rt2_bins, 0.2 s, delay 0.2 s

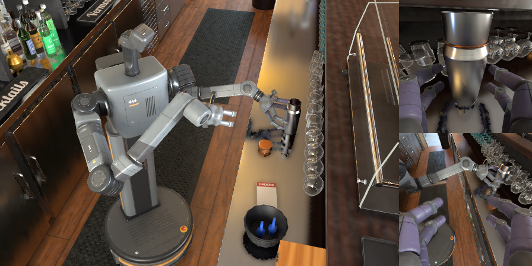R 380 305 285, -43 65 -63, 83 55 0, 96, tips 22 -57 176, 22 58 176, -22 58 176, -22 -57 176. L 397 732 77, 86 38 -34, 41 -91 0, 98, tips 22 58 176, 22 -58 176, -22 -58 176, -22 58 176. Camera 1392 -380 1324, -63 36 -68, 52 86 -2

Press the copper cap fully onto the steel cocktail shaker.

0 128 128 128 128 128 128 93 128 128 128 128 128 128 128 128 128 128 128 128 113 121 156 128 129 126 86 128 128 128 128 128 128 128 128 128 128 128 128
